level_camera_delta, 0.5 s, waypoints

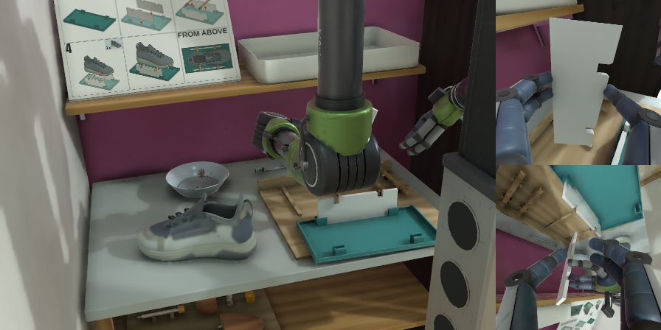R 341 473 1098, -56 77 29, -34 9 -93, 30, tips 0 -24 145, 12 23 147, -12 23 147. L 223 476 1178, 65 17 74, 69 28 -67, 64, tips 0 41 145, 12 -40 146, -12 -40 147. Base. Camera 1458, -2 42 91, 100 5 0

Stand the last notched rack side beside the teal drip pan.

R504499491486517521501t500500500i500501500m500500500 L529493475435476411485t500476495i500520496m500520496 B500500500
